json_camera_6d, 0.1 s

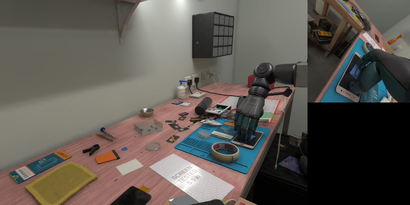R 356 112 685, 0 94 33, -70 24 -67, 54, tips 14 10 122, 21 79 123, 4 78 123, -12 77 120, -28 78 107. Camera 1098, -5 -96 -29
{"arm": {"position": [0.356, 0.112, 0.685], "rotation": [0.716, 0.230, -0.660, -0.699, 0.240, -0.674], "gripper": 0.054, "thumb": [0.014, 0.010, 0.122], "index": [0.021, 0.079, 0.123], "middle": [0.004, 0.078, 0.123], "ring": [-0.012, 0.077, 0.120], "little": [-0.028, 0.078, 0.107]}}

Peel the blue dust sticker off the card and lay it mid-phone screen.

{"arm": {"position": [0.357, 0.114, 0.687], "rotation": [0.715, 0.229, -0.660, -0.699, 0.238, -0.675], "gripper": 0.052, "thumb": [0.015, 0.010, 0.122], "index": [0.021, 0.076, 0.124], "middle": [0.004, 0.077, 0.123], "ring": [-0.012, 0.077, 0.120], "little": [-0.028, 0.079, 0.107]}}
